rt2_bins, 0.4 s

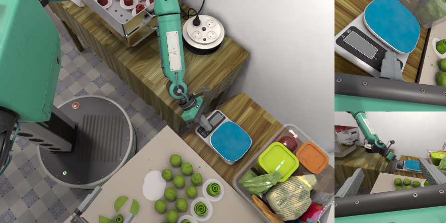R 355 -363 248, 57 82 -7, 81 -54 23, 110. L 658 -82 24, 61 -55 -57, -41 -84 36, 0. Camera 500 -357 906, 0 36 -93, 100 1 0

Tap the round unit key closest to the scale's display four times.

0 130 127 127 128 128 128 0 130 127 148 128 129 128 254
